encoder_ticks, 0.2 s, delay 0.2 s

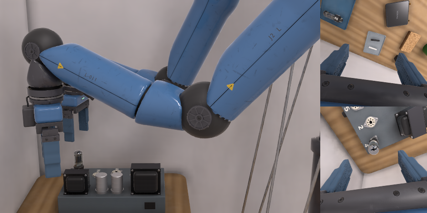R joints 42 19 85 0 -104 -11, 427 -533 196, 0 0 -100, 52 86 0, 93. L joints -33 33 81 0 -114 33, 526 -79 295, 0 0 -100, 0 100 0, 94. Torso joints 845. Base. Camera 557 770 638, -28 -92 -27, -96 29 0
2531,2263,3017,2048,867,1918,93,1667,2424,2966,2048,754,2429,94,845,0,0,2048

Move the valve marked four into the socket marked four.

2531,2266,3027,2048,852,1918,93,1667,2424,2966,2048,754,2429,94,845,0,0,2048
